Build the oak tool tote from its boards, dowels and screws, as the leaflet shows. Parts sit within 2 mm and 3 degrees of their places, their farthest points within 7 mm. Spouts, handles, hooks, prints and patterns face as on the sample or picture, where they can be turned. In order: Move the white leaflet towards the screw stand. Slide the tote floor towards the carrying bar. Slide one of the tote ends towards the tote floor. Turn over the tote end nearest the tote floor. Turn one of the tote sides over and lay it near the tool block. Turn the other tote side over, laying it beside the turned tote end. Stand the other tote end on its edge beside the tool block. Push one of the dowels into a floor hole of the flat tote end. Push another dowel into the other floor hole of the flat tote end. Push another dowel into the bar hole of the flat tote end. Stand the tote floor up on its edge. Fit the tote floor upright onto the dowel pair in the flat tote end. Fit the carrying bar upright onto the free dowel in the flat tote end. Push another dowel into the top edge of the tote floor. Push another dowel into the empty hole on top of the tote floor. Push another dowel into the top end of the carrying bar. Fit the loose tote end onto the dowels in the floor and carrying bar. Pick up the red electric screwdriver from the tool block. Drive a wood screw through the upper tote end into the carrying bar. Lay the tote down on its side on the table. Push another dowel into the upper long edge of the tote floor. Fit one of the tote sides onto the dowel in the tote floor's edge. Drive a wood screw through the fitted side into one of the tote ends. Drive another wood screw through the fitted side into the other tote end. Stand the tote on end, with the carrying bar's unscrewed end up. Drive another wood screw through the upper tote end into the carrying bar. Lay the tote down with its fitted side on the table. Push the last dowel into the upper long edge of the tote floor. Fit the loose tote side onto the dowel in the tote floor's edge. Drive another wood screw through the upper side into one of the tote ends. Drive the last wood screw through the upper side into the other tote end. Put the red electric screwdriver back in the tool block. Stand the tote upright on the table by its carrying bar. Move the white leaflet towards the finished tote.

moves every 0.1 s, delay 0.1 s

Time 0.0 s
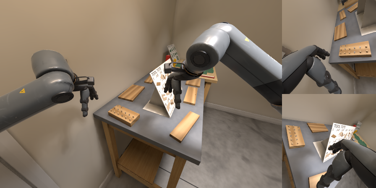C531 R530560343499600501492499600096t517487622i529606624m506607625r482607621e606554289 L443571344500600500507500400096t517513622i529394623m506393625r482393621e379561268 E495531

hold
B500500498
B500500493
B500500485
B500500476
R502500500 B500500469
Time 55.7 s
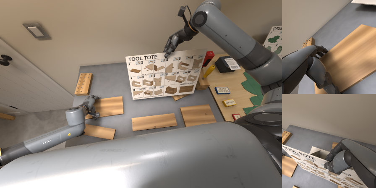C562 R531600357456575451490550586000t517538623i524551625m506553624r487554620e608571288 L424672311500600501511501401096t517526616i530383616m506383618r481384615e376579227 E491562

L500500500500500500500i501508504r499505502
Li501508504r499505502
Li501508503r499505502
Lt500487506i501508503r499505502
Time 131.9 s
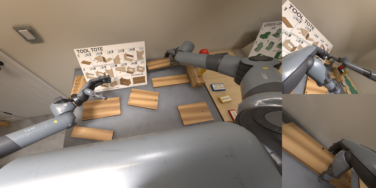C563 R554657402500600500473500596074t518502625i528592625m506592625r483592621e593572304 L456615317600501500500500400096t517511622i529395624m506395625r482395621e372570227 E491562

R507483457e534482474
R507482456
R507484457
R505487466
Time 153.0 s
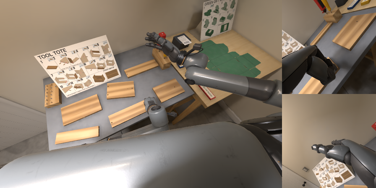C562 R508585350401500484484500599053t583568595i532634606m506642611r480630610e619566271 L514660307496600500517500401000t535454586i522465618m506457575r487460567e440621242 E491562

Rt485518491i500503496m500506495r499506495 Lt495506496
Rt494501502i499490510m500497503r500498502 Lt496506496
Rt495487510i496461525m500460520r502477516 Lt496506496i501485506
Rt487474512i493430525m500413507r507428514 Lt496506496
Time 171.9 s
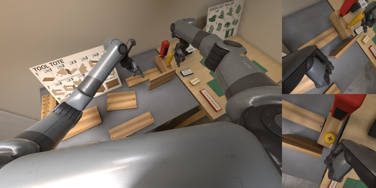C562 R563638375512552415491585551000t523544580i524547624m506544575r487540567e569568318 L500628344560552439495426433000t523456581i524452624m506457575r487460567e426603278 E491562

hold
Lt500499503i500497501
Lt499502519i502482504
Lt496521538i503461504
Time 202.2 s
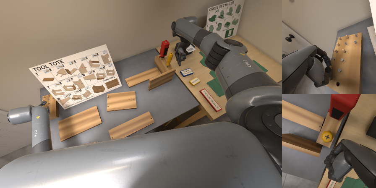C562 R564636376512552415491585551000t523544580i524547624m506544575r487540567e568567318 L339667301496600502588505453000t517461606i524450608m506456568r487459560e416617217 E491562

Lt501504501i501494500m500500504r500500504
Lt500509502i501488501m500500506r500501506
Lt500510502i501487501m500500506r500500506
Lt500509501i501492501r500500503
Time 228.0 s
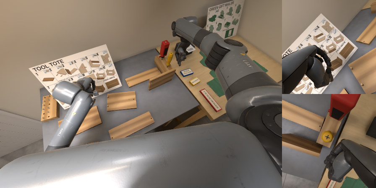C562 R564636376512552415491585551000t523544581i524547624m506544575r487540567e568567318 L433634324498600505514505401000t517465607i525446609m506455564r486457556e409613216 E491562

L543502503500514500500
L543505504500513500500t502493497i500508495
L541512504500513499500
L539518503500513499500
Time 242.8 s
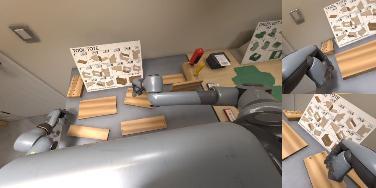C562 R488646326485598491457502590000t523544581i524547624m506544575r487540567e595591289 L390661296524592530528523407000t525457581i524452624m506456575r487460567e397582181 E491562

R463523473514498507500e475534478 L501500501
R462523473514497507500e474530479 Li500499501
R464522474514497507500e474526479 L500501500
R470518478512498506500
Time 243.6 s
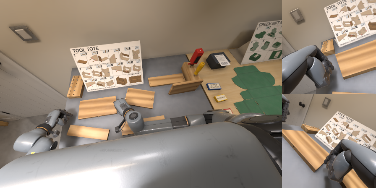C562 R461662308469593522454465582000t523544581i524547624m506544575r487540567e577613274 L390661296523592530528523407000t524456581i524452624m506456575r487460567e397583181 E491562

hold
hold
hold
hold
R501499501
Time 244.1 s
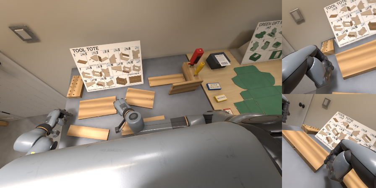C562 R461662308468592522454465582000t523544581i524547624m506544575r487540567e576613274 L390661296523592530528523407000t524456581i524452624m506456575r487460567e397583181 E491562

R502499501
hold
hold
hold
R503508498 L504508498500499500500
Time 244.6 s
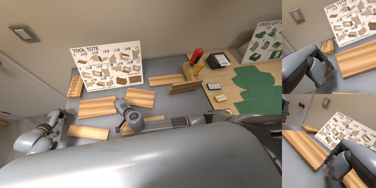C562 R461662308468592522454465582000t523544581i524547624m506544575r487540567e577613274 L390661296523592530528523407000t524456581i524452624m506456575r487460567e397583181 E491562

R506515496 L508516496
R505517496 L508517497
R502515497e498501499 L505514499
R499514499 L503514500
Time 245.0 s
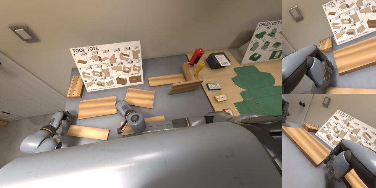C562 R463667307468592522454465582000t523544581i524547624m506544575r487540567e577613272 L392666295523592530529523407000t524456581i524452624m506456575r487460567e401587181 E491562

R498513500 L502514500
R499508500 L501508501
L501502500
hold
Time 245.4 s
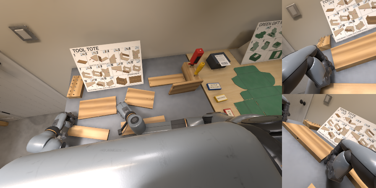C563 R463672307468592522454465582000t523544581i524547624m506544575r487540567e576614272 L393671295523592530529523407000t524456581i524452624m506456575r487460567e402590182 E491562

hold
R499500500
R498500500 L501500501
R496500499 L503500501
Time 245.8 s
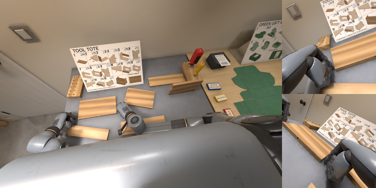C562 R462672307468592522454465582000t523544581i524547624m506544575r487540567e576614272 L393671295523592530529523407000t524456581i524452624m506456575r487460567e402590182 E491562

R496500499 L505500501
R496500499 L505500500
R496499499 L506500500
R495499498 L506500501
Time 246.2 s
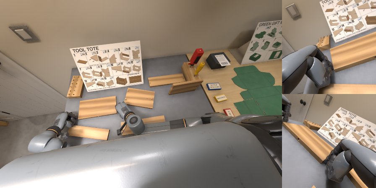C562 R461672307469592522454465582000t523544581i523546624m506544575r487540567e575614272 L394671295523593530529523407000t524456581i524452624m506456575r487460567e404591182 E491562

R496499498
Ri500503501
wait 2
R496494499i500504501 L504495502
R495483500 L503484503i500502499
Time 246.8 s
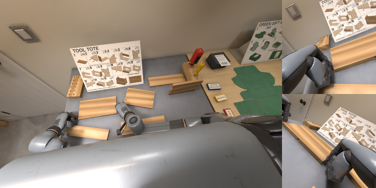C562 R461672307469592522455465582000t523543581i523545623m506544575r487540567e574614272 L395671295522593530529523407000t524456581i524452624m506456575r487460567e404591181 E491562

R495474501 L503475504
R496472502 L503473505
R496473503i500505502 L504475506i500502499
R495474505 L503476508
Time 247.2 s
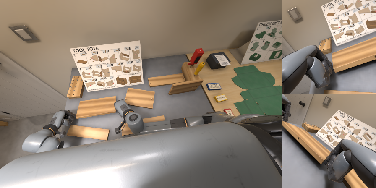C563 R461664308469593522454465582000t523543581i523545623m506544575r487540567e576613272 L395663296522593530529523407000t524456581i523454623m506456575r487460567e403587179 E491562

R494476507496500500500i500506502 L502477510497501498500i500501500
R494477509489500499500i501507502 L501477512490500497500
R494479511484500498500i501507502 L501479514484500497500
R494482512482499498500i501507502 L501481516482500497500i500499500
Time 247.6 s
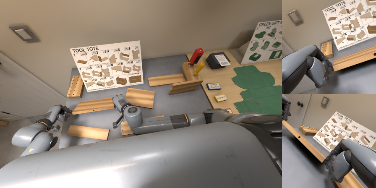C562 R460654311470594516454472584000t523543581i523546623m506544575r487540567e576612276 L394654300524594524529516406000t524456581i523454623m506456575r487460567e396582182 E491562

R494484513482499498500 L501483517482500496500
R494486514482500498500i501507502 L502486517483500496500t500499500
R494488514482500498500i501508502 L502488517483501496500i500499500
R494491514481500498500 L502491517482501496500i500498501
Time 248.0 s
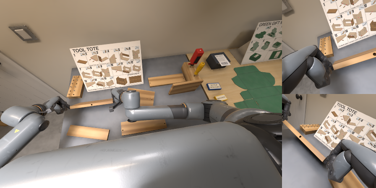C563 R459649316475596490454497589000t523543581i523546623m506544575r487540567e573608285 L393648304527596498530490405000t524457581i523453624m506456575r487460567e381573196 E491562

R494494514481500498500 L502494517482500497500
R494497514482500498500 L502497517482500497500i500499500
R494498510486500499500i501509503 L503499513486500497500
R495499505492499500500 L503500507493500497500
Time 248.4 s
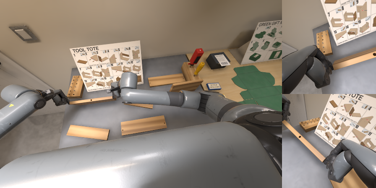C562 R459647322478591465454522586000t523543581i523546623m506544575r487540567e569604293 L392646310531591473529464411000t524456581i523453624m506456575r487460567e373569214 E491562

L505500502
L506500500500501499500i500498501
Li500497501
Li500498501
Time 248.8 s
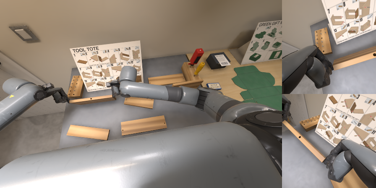C562 R458647323479589459454528584000t523544581i523546623m506544575r487540567e568603295 L392646312532589467528458414000t524457581i523453624m506456575r487460567e373570219 E491562

Li500499500
R496499502498500500500 L505500504498500499500
R496499506495500500500 L504499508495500498500i500501500
R495498509493500500500 L503499512493500497500i500497501
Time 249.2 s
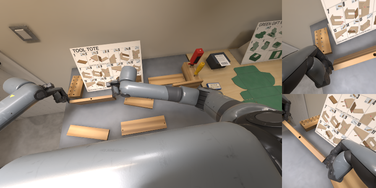C562 R458647324480588458454529584000t523544580i523546623m506544575r487540567e567603295 L392646312531589466528457414000t524456581i524452624m506456575r487460567e373570220 E491562

R495499510492500499500i501509503 L503499513492500497500
R495499510491500499500 L503499513492500498500i500499501
R496500510491500499500 L504500513492500498500i500497501
R496500510492500499500 L504500512492500498500i500499500
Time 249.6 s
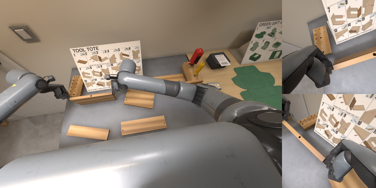C562 R458646327481584448455539580000t523544580i523547624m506544575r487540567e564601298 L391645316533584456527447420000t524456581i524452624m506456575r487460567e373573228 E491562

R495501510492500500500 L503501512492500498500i500501500
R495501507494500500500 L503501509495500498500i500499500
L504500505498500498500i500501500
hold
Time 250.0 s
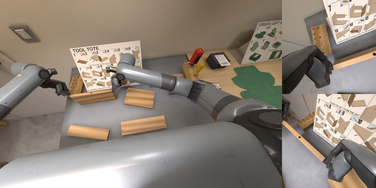C563 R457646332482578440455548576000t523544580i523547624m506544575r487540567e560599301 L390645320534578448526438426000t524456581i524453624m506456575r487460567e375577237 E491562

R498499497 Li500499501
Li500501500
hold
R500500499 L502500501
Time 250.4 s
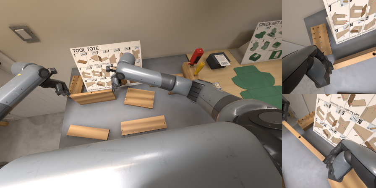C562 R457646332482578440456548575000t523544580i524548624m506544575r487540567e559599302 L390645320535577447526438426000t524456581i524452624m506456575r487460567e375577238 E491562

R505500500i501507502 L497500500
R509496500 L493496499
R510490501i500499500 L491489499
R508483501i500497499 L493482499
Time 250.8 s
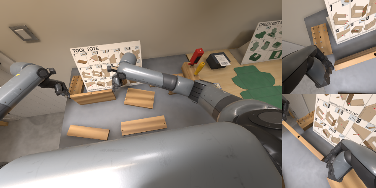C563 R459645332482577439455548575000t523544580i524554626m506544575r487540567e561599301 L389644320535577447526438426000t524456581i523453624m506456575r487460567e375576237 E491562

R505478501i500495499 L495478499
R502481500i500495498 L497482499
L499491500
hold
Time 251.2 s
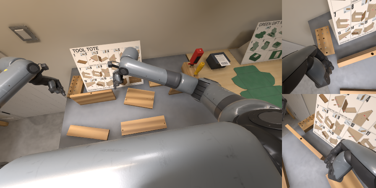C562 R461638332482578440455548575000t523544580i524549624m506544575r487540567e564597302 L387637320535577448526438426000t524456581i523453624m506456575r487460567e373572237 E491562

Ri500497499
hold
hold
Ri500500501
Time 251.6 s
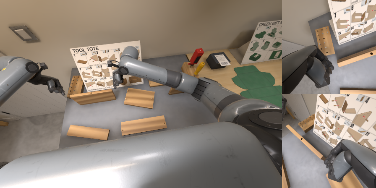C563 R461637332482577439455548575000t523544580i523545623m506544575r487540567e564597302 L387636320535577447526438426000t524456581i523453624m506456575r487460567e373572237 E491562

R505494501 L496494499
R512483502 L488483498
R517477503i500501500 L483477497
R517477502i500501500 L484477497
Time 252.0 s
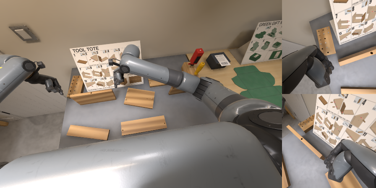C563 R464634332482578440455548575000t523544581i523547624m506544575r487540567e566596302 L384633319535577447526438426000t524456581i523453624m506456575r487460567e373571236 E491562

R513484501 L489483497
R506492501 L494491499
hold
hold
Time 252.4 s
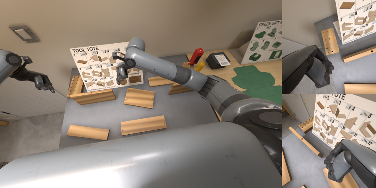C562 R469627333481577440455548575000t523543581i523547624m506544575r487540567e570594303 L379626319535577447526438426000t524456581i523453624m506456575r487460567e371567235 E491562

hold
L501500500
hold
L502500500
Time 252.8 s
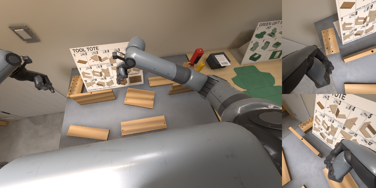C563 R469627333482577439455548575000t523543581i523547624m506544575r487540567e570594303 L379626319535577447526438426000t524456581i523453624m506456575r487460567e372567235 E491562

hold
hold
hold
B499500499
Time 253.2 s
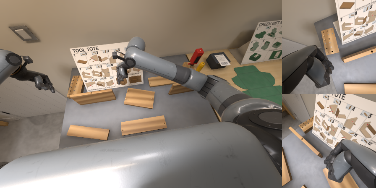C563 R469627333482577439455548575000t523543581i523547624m506544575r487540567e570594303 L380626319535577447526438426000t524456581i523453624m506456575r487460567e372567235 E491562

B490500499
B475500500
B461500500
B456500500
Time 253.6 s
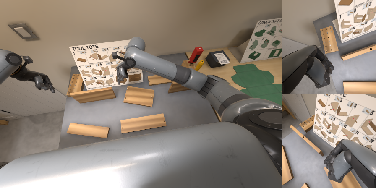C563 R469628332482577439455549575000t523543581i523547624m506544575r487540567e570594302 L380627318535577446526437427000t524456581i523453624m506456575r487460567e372567234 E491562

B461500500
B474500500
hold
hold
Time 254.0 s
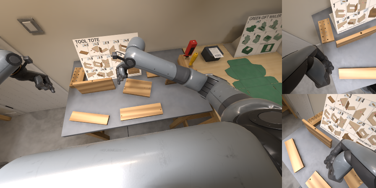C562 R468626335482578440455547576000t523543581i523547624m506544575r487540567e569594308 L379625320535578448526439425000t524456581i523453624m506456575r487460567e371567240 E491562

hold
hold
hold
hold
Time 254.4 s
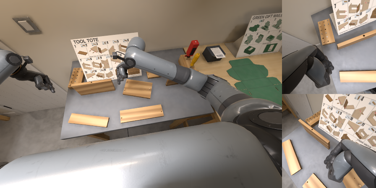C563 R469628333482577439455549575000t523543581i523547624m506544575r487540567e570594301 L380627318535577447526437426000t524456581i523453624m506456575r487460567e372567234 E491562

hold
hold
hold
hold
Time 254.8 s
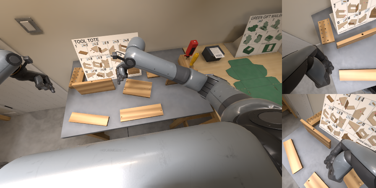C563 R469627333482577439455548575000t523543581i523547624m506544575r487540567e570594303 L380626319535577447526438426000t524456581i523453624m506456575r487460567e372567235 E491562

Lt500500501i500498501
Lt500499510i501486504m500500508r500501503
Lt497513533i503469505m500490529r501502519
Lt494539541i505452500m500463545r499481545
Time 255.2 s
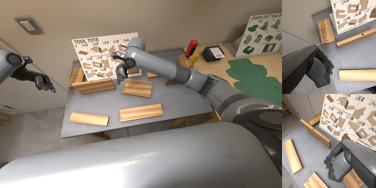C562 R469627333482578440455548575000t523543581i523547624m506544575r487540567e570594304 L380626319535577447526438426000t524455587i524444627m506457581r487461569e371567236 E491562

Lt494556527i504457496m500440537r496447550
Lt497542510i503472495m500456519r495435531
Lt499522499m500475502r496453507
Lt499508498m500489499
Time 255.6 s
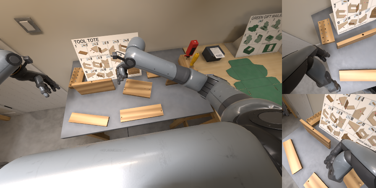C563 R469627333482577439455548575000t523543581i523547624m506544575r487540567e570594303 L380626319535577447526438426092t517508623i529397624m506402626r483405623e372567235 E491562

Lr499493498
Lt500499500i500500501m500500499r500499500
R504494501 L500500502502500498500t500488502i499505501m500508500r501506500
R512485502 L500501505506499495500t500483502i499511501m500512500r501512500
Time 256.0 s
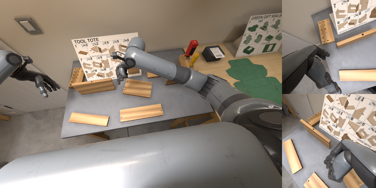C562 R469627333482577439455548575000t523543581i523547624m506544575r487540567e570594303 L380626319535577447525438426096t517511622i529397624m506396624r482394621e372567235 E491562

R520476503 L501501507509498491500t500485501i499513500m500513500r501511500
R525470503 L501500508512497489500t500488500i499510499m500512500r501512500
R528466504 L501500509513497488500t500488499i499510499m500512500r501512500
R529465505 L501500510514497488500t500492500i499512500m500512500r501512500
